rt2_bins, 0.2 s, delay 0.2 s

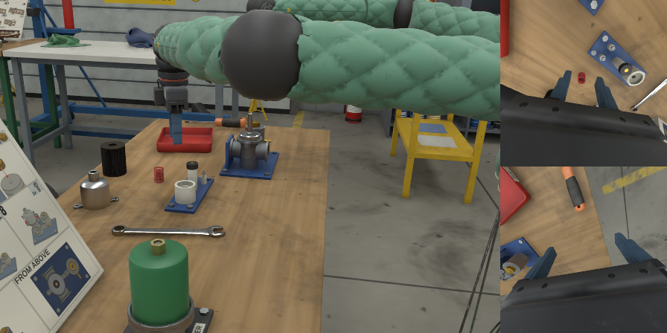R 821 -379 162, 0 0 -100, 0 -100 0, 110. L 885 85 110, -1 1 -100, -53 85 1, 45. Camera 398 1098 467, 27 -89 -36, -95 -30 2

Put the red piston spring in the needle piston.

0 128 128 128 128 128 128 0 132 132 118 128 128 133 151
